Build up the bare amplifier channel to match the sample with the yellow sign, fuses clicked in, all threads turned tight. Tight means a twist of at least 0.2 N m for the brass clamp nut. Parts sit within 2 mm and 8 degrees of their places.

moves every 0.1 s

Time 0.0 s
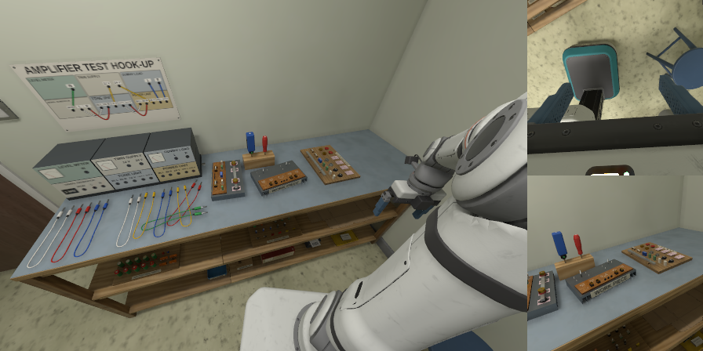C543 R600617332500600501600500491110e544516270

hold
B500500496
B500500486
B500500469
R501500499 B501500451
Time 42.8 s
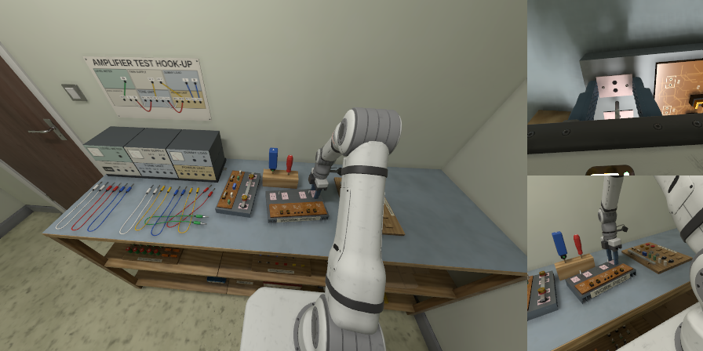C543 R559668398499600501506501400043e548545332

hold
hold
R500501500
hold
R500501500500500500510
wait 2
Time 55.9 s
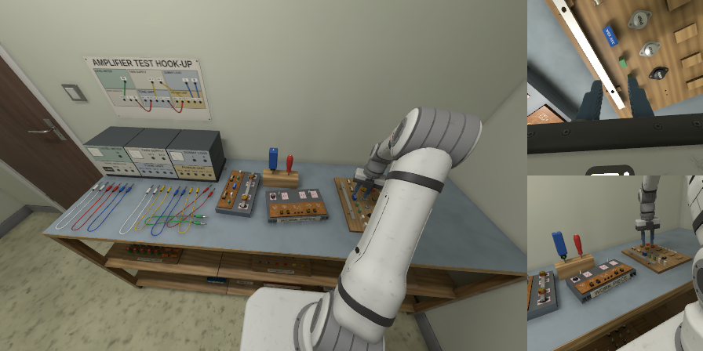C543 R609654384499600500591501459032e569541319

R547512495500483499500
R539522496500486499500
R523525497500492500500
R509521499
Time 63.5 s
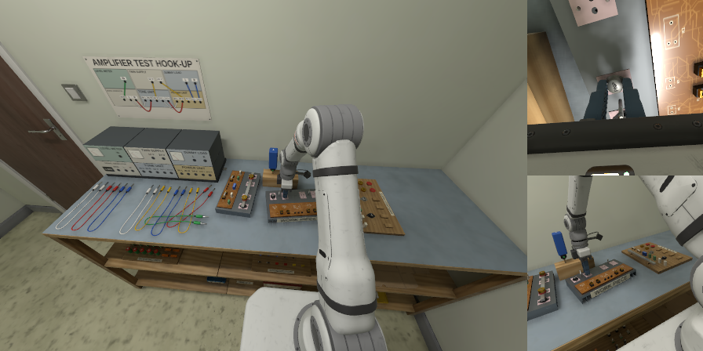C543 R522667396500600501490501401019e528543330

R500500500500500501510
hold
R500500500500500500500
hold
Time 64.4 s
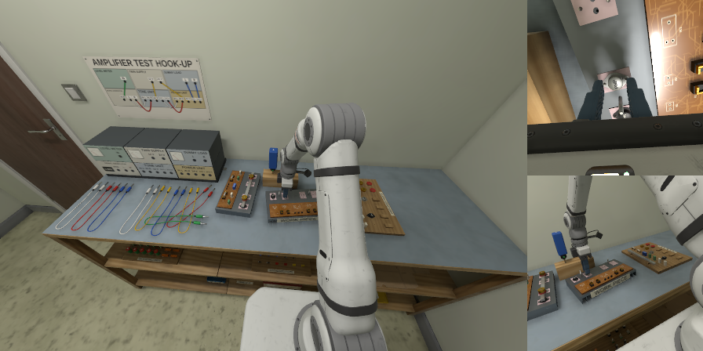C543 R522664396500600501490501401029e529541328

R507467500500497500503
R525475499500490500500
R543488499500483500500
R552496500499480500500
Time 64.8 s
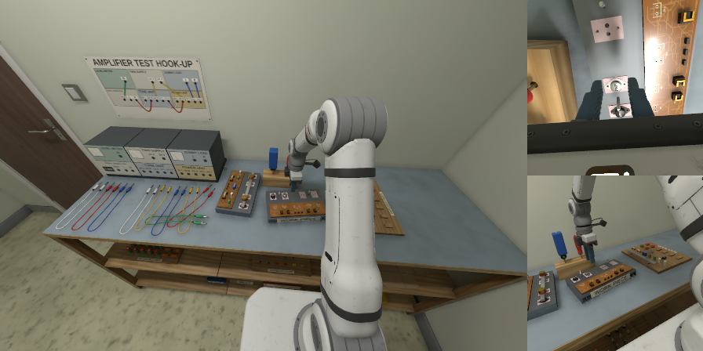C543 R529654396500600501501501400032e534537323

R552499500499479500500
R552500499500479500500
R553500499500479500500
R553500499500479500500
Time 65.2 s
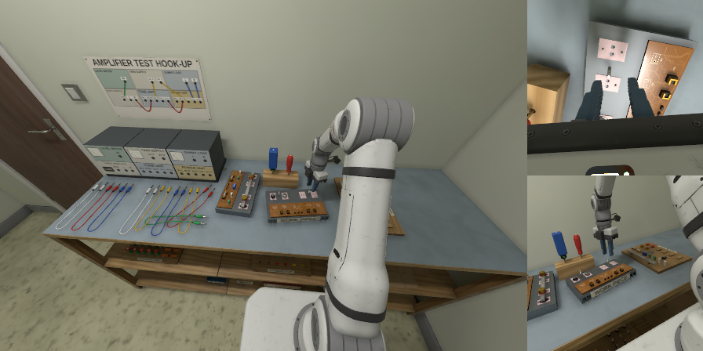C543 R552654395499600500532501405032e545537323

R552500499500479499500
R552500499500479499500
R552500500500479500500
R553500500500478500500
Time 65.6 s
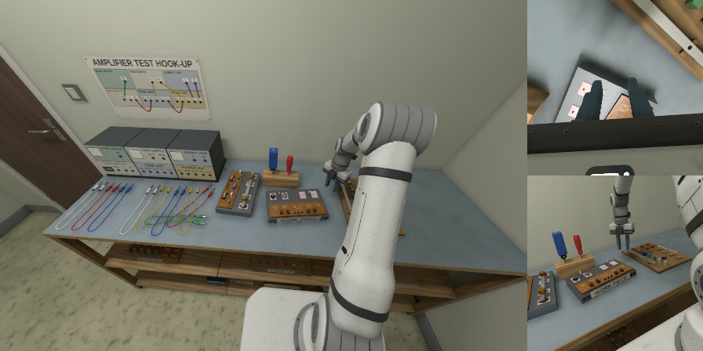C543 R578654395499600500563501423032e556540324

R553500499500478499500
R552500499500479499500
R552500499500479500500
R553500499500479500500
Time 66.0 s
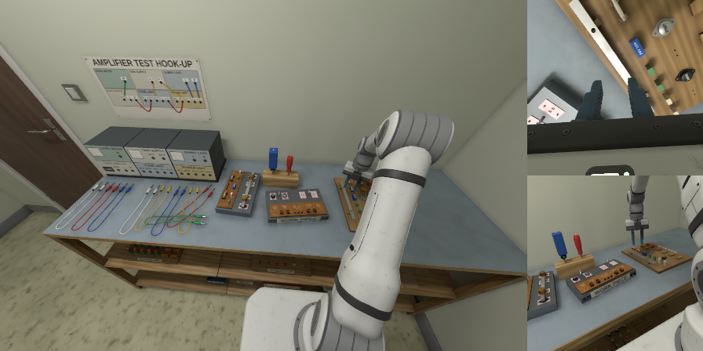C543 R601654395499600500585500447032e567545325

R552502500500479500500
R546513500500481499500
R537523500500485499500
R522525500501491500500
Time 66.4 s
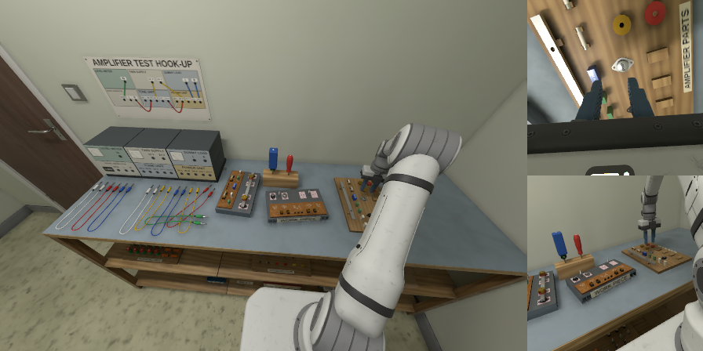C543 R621659395500600499596500473032e578554327

R508520500
R500512499
R499506500
hold
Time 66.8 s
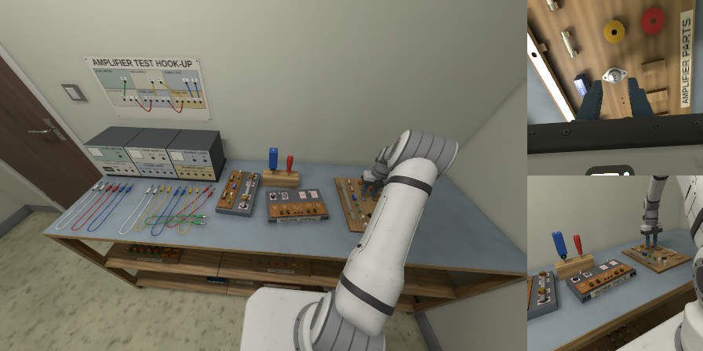C543 R623665395499600500597501475032e581557329

hold
hold
hold
R500505499
R499510499
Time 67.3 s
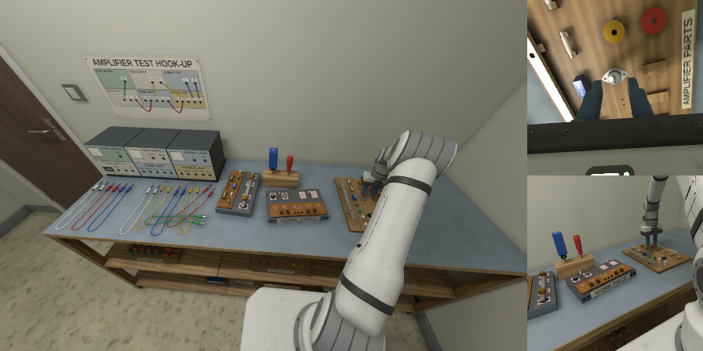C543 R623667395500600500597501475032e581557329

R499513500500501499500
R500513500
R500510500
R500507500501500500500
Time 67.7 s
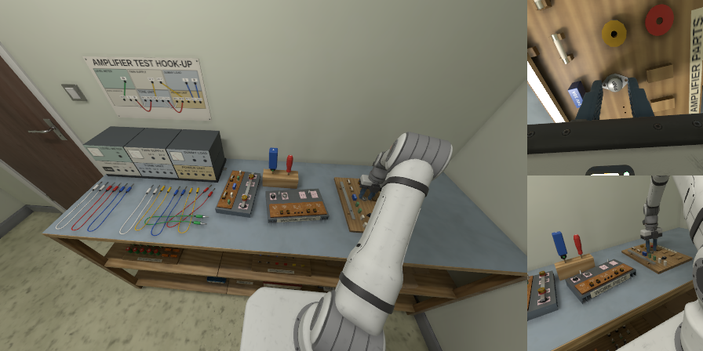C543 R623672395500600500597500475032e581560331

hold
hold
hold
R500500500500500500478
hold
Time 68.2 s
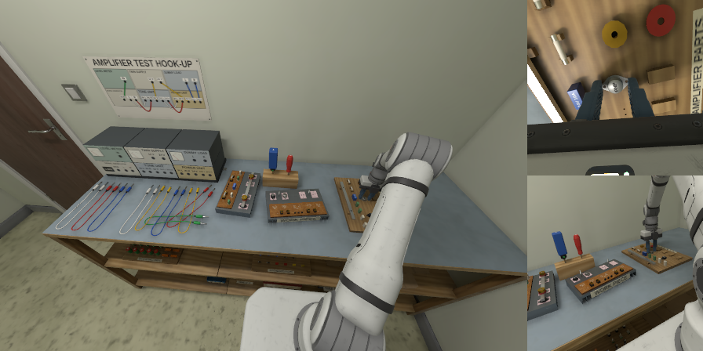C543 R623672395500600501597500475029e581560331

hold
hold
hold
hold
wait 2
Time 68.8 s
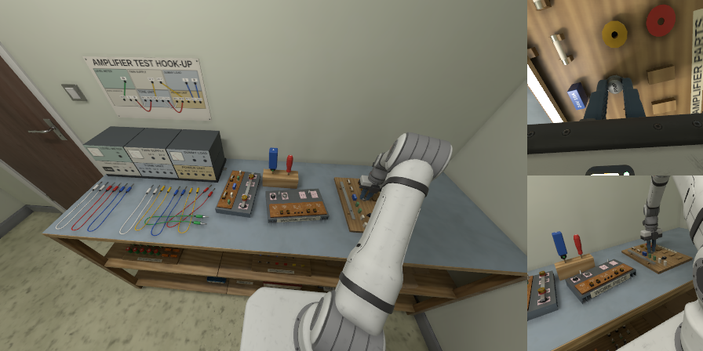C543 R623672395500600501597500475019e581560331

R500494499
R500486499
R500473500
R498465500500501500500
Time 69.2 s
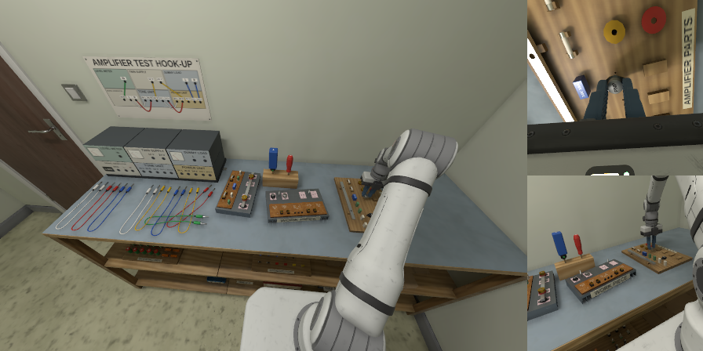C543 R623664395500600501597500474019e580557329

R484464500500508500500
R468470501499516500500
R455482502499523500500
R449494502500527500500
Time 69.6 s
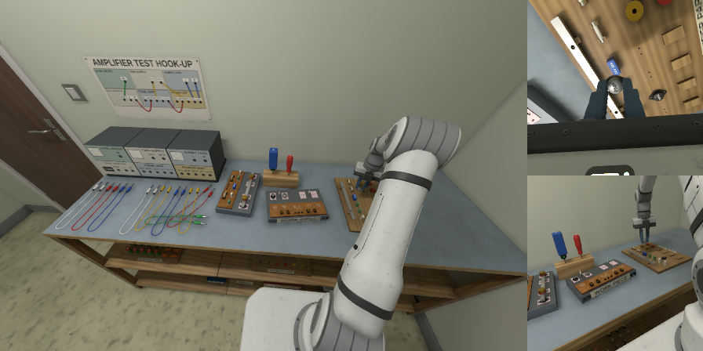C543 R608654395501600501586499449019e572547325

R446499501500528501500
R445500501500528501500
R446500502500528500500
R446500501500528500500
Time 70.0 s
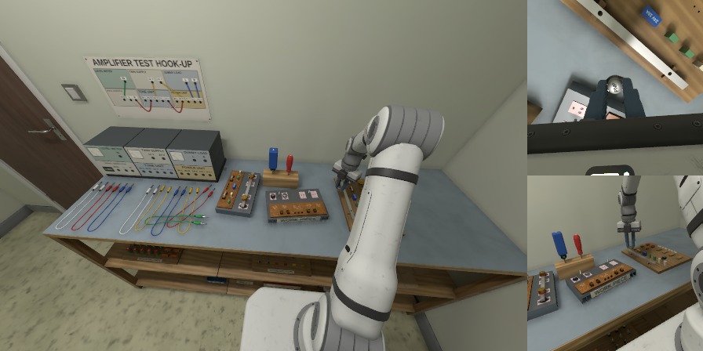C543 R584654396501600501558500418019e560542325

R445499501500528501500
R445499501500528501500
R446499502500528500500
R447501502500528500500
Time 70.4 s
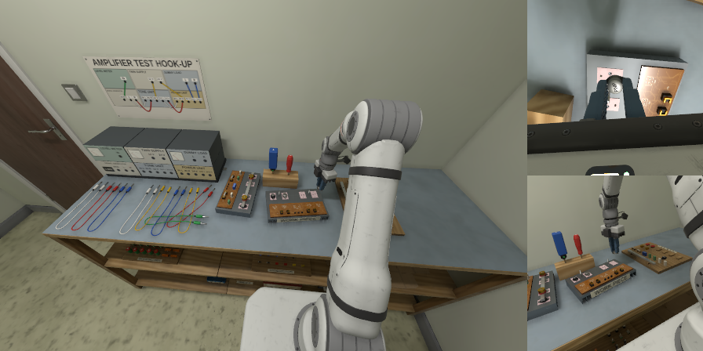C543 R560654397501600500519500402019e548539324

R450507501500527501500
R456514501501524501500
R472519501501515500500
R489519500
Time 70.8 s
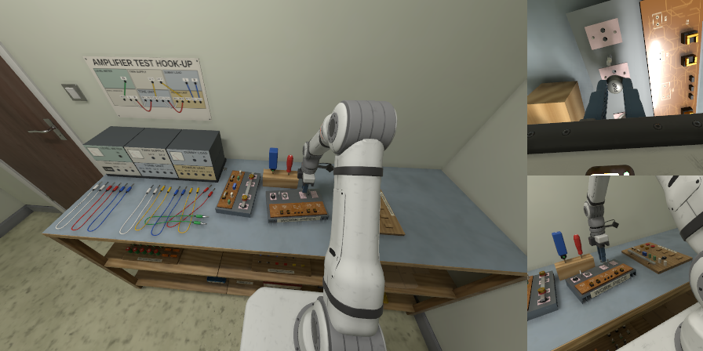C543 R545659397501600501491501400019e540540327

R499513500500501501500
R500506500
R500502500500500500500
hold
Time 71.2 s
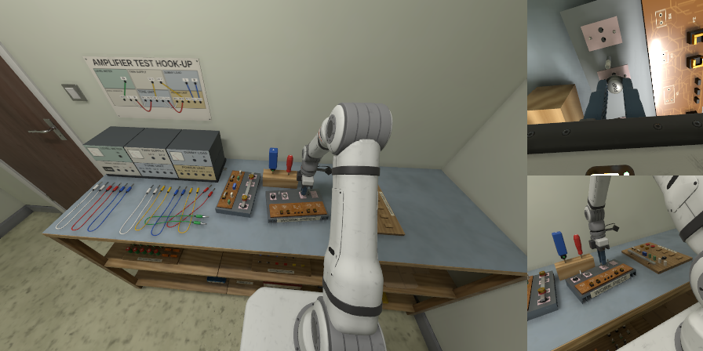C543 R544663397500600501490501401019e540541329

hold
hold
R500501500500501500500
R501502500499501500500
R501503500
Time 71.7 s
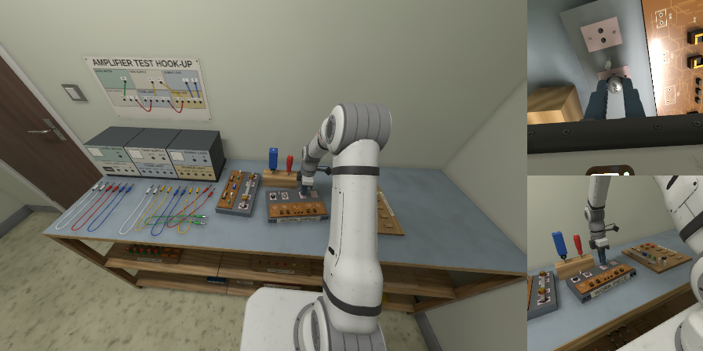C543 R544663397500600500489500401019e540542329

R500505500
R500505500
R500505500
hold
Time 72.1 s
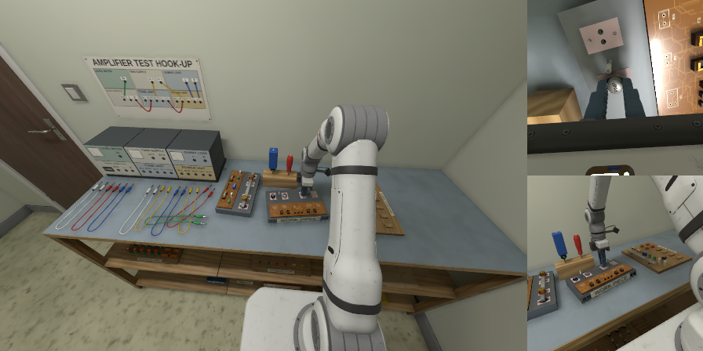C543 R545666397500600500489500401019e540543330

hold
hold
R500502500
R500504500
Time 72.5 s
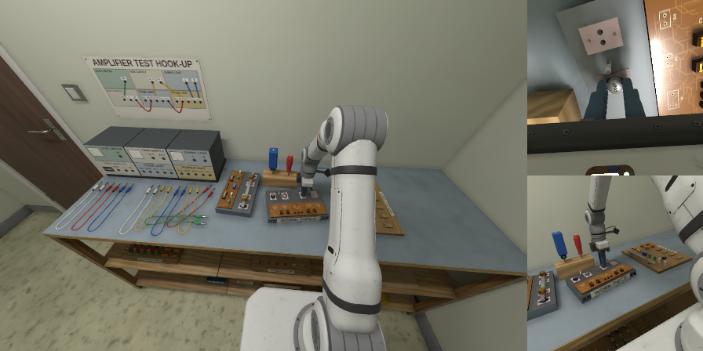C543 R544666397500600500489500401019e540543331

R500504500
hold
hold
R500501500500500500510
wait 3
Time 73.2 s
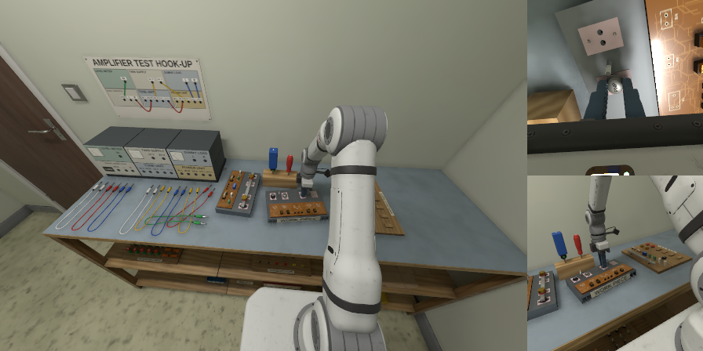C543 R544667397500600500489500401019e540544331

hold
hold
hold
hold
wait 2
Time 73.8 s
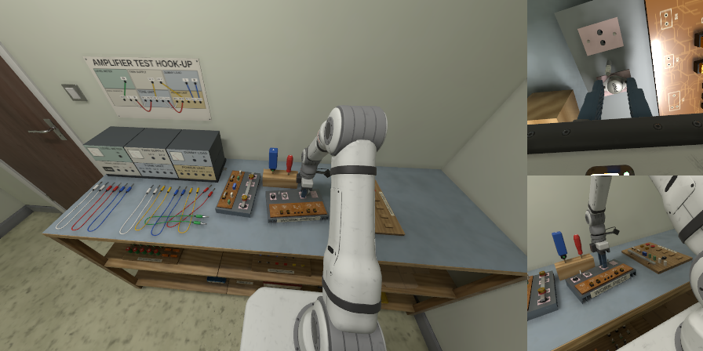C543 R544667397500600500489500401029e540544331

R500493500
R501485500
R502473499500499500500
R507466497500495500503
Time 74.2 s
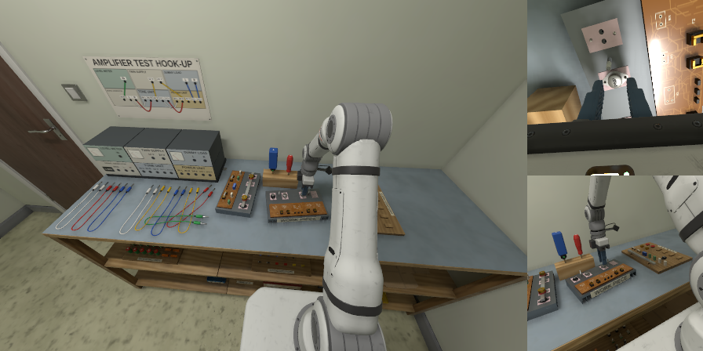C543 R545663397500600500489500401029e540541328

R524475491500484500500
R541488485500473500500
R550496482499468500500
R551499481499467500500
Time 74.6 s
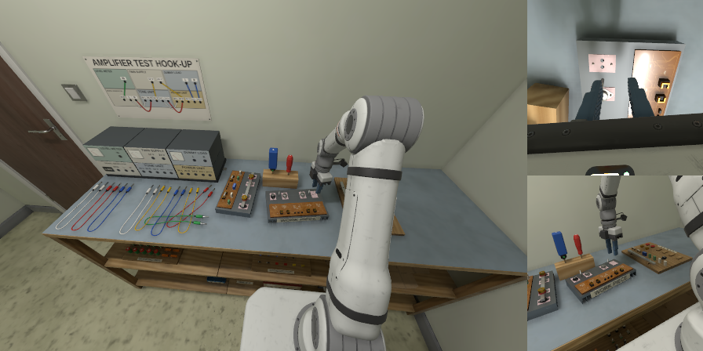C543 R560654392500600500524500403032e547536321

R550500481500466500500
R551500482500466500500
R551500482500466500500
R551500482500466500500
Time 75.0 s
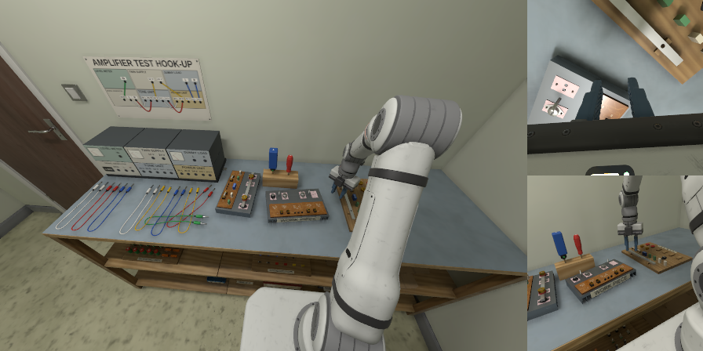C543 R580653385500600500564500423032e557535317

R551500481500466500500
R550500481500466500500
R550500482500466500500
R550502483500466500500
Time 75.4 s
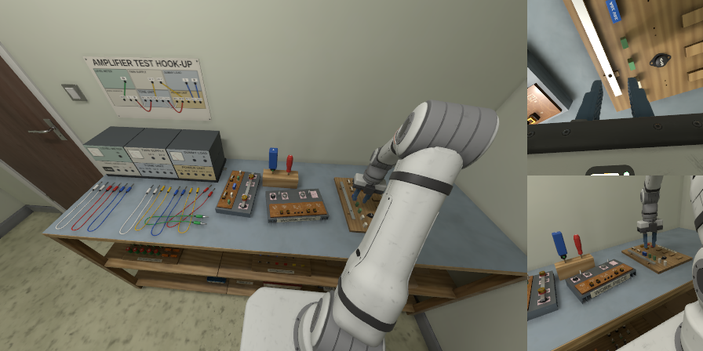C543 R602654377499600501593501464032e568537314

R545512484500470499500
R537522486500475499500
R522524492499485499500
R508521497500494499500
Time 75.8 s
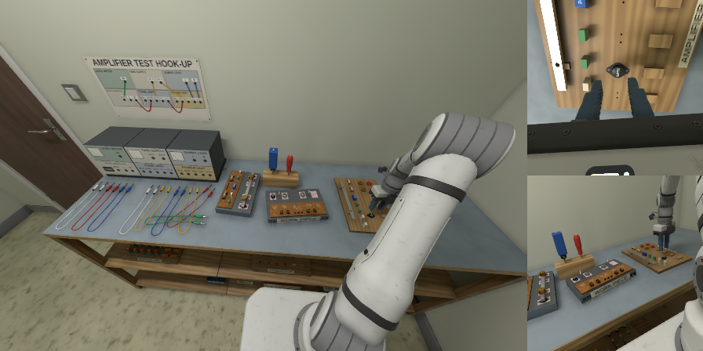C543 R620660370499600500600501505032e578542315

R501514500
R500506500500500500500
R500502500
hold
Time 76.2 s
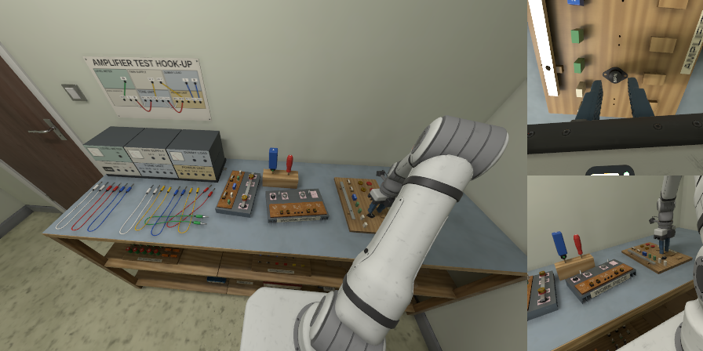C543 R621665370500600500600500508032e579544316

hold
hold
R500504500
R500509499
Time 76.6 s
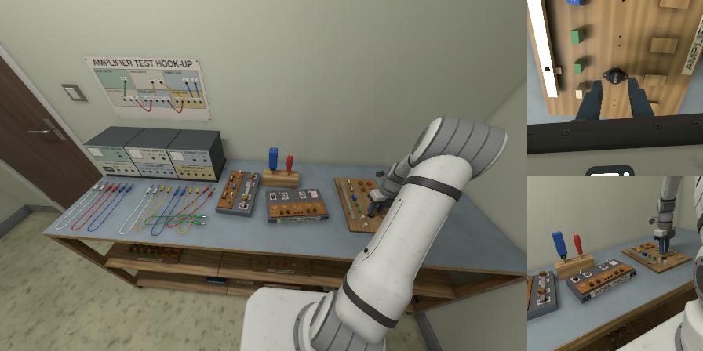C543 R621667370500600500600500508032e579544316

R500513499
R501513500501500499500
R501511500
R500507500
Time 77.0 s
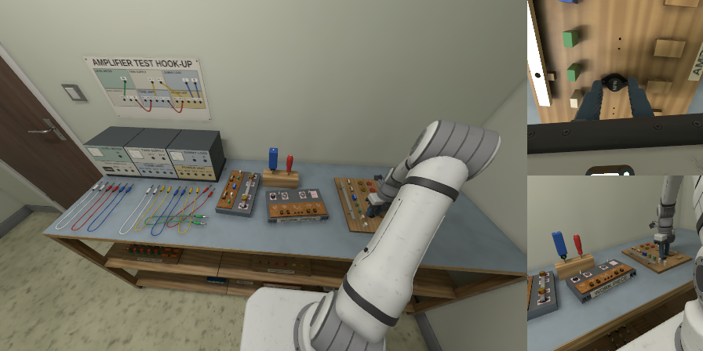C543 R621672370501600501600499508032e581547318

R500503500
hold
R500500499500500500478
hold
R500500500
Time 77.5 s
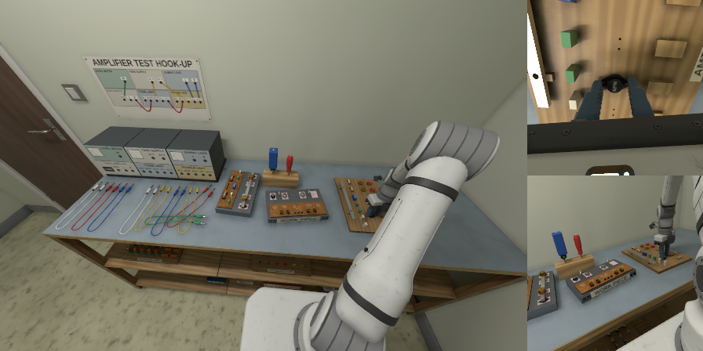C543 R621672370501600501600499508029e581547318

hold
hold
hold
hold
hold
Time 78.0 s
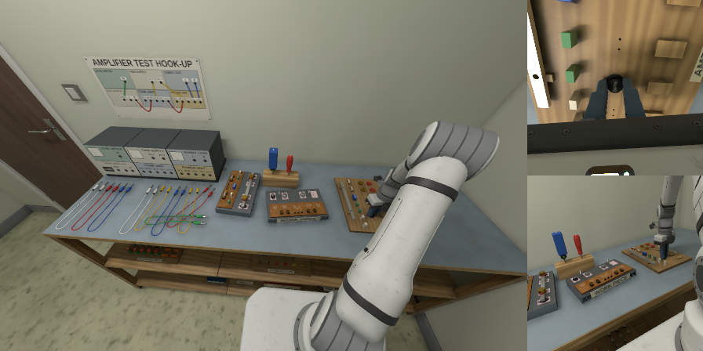C543 R621672370501600501600499508019e581547319

R500494500
R500485500
R500473500
R497465501500502500500
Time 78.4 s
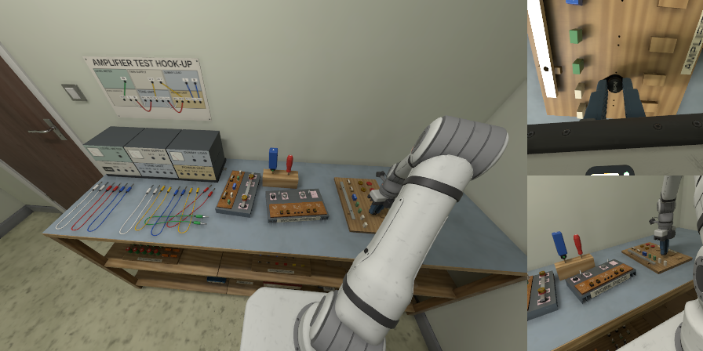C543 R621666370501600501600499508019e579544316

R485464507500510500500
R470470514499519500500
R458483519499527500500
R453494522500532500500
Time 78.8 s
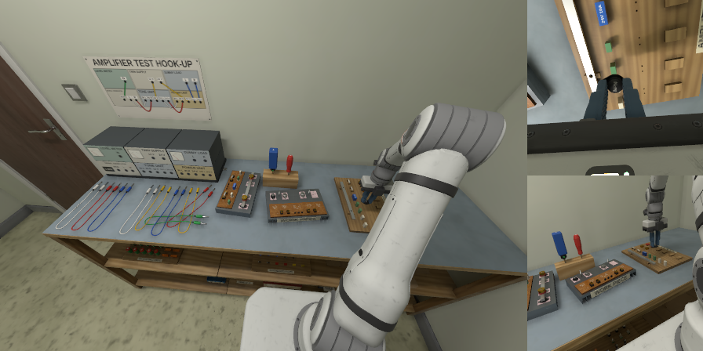C543 R610654375501600500598499481019e570537314

R451499523500533501500
R450500523500533501500
R450500523500533500500
R450500523500534500500
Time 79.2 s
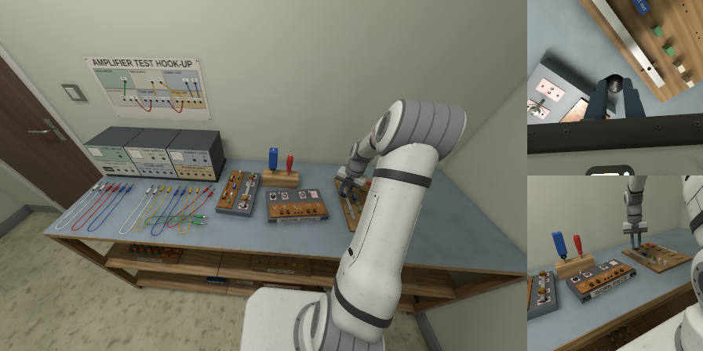C543 R588653385501600500577499436019e559537318

R450500523501534500500
R451501523501533500500
R453507521500531500500
R458514519500528501500
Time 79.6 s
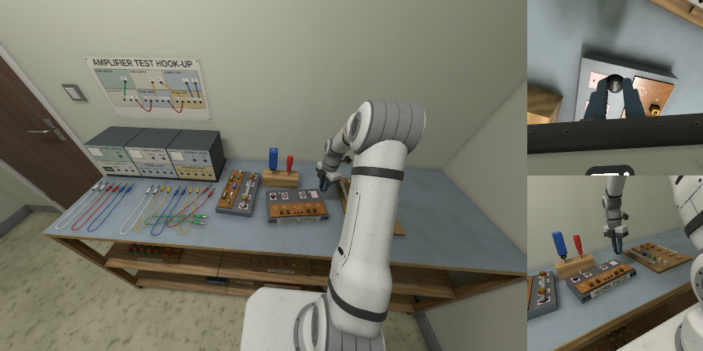C543 R564656396501600499533499406019e550539324

R474519512501518501500
R490520504
R499513500
R501506500500500500500
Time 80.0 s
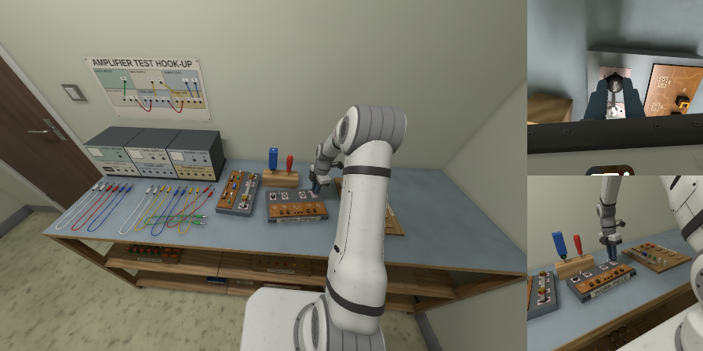C543 R559662398500600500523500403019e547543329

hold
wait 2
R500501500
R500503500501500500500
R500504500
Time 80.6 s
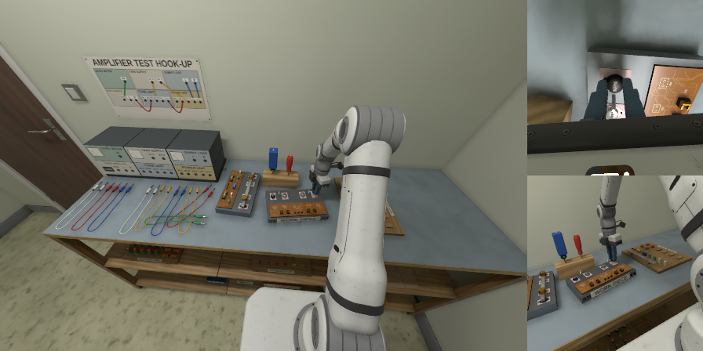C543 R559663398500600500522500403019e547543330

R500504499
R500505500
R500505500
hold
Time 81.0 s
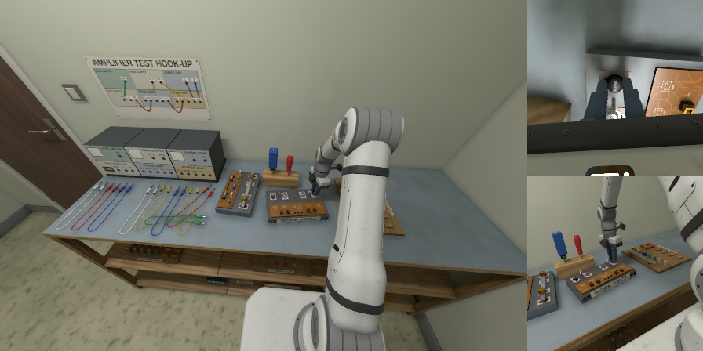C543 R559666398500600501522501403019e548544330

hold
hold
R500500500
hold
R500502500
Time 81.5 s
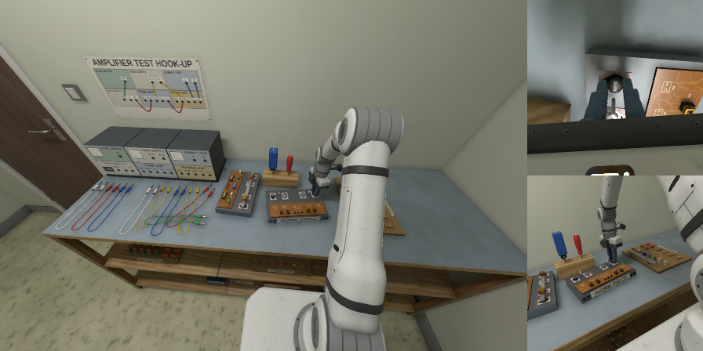C543 R559666398500600501522501403019e548544331

R500504500
hold
R500501500
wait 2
R500500500500500500510
hold
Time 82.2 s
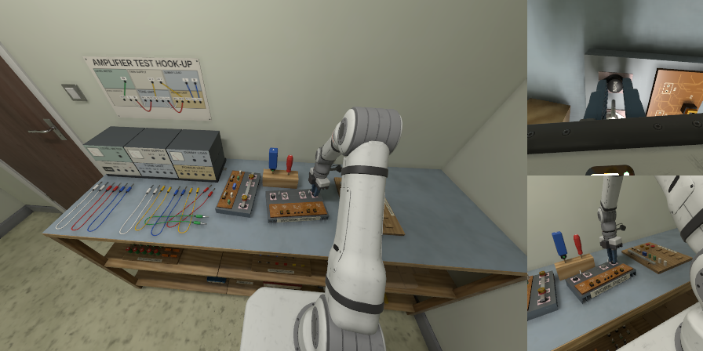C543 R559667398500600501522500403019e548545331

hold
hold
hold
hold
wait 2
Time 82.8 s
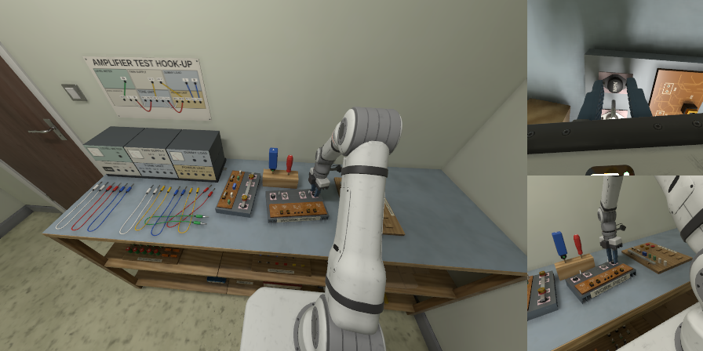C543 R559667398500600501522501403029e548545331

R500494500
R500486500
R500477499
R503472499500497500500
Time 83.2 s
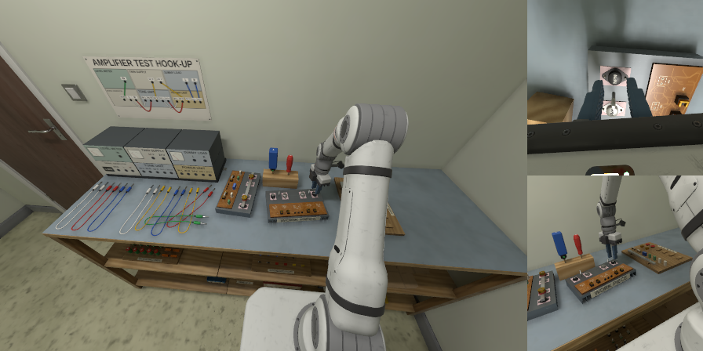C543 R559661398500600501522501403029e547542328

R516475497500486500500
R530484494500474500500
R537492493500468500500
R538498492499466500500
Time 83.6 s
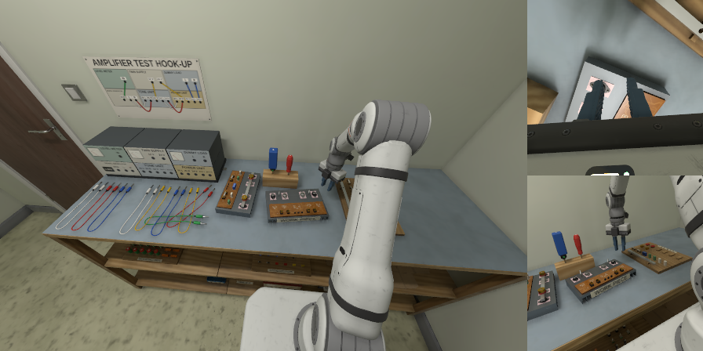C543 R570654396500600501553501415029e552539324

R538500492499466500500
R538500492500465500500
R538500492500465500500
R538501492500466500500
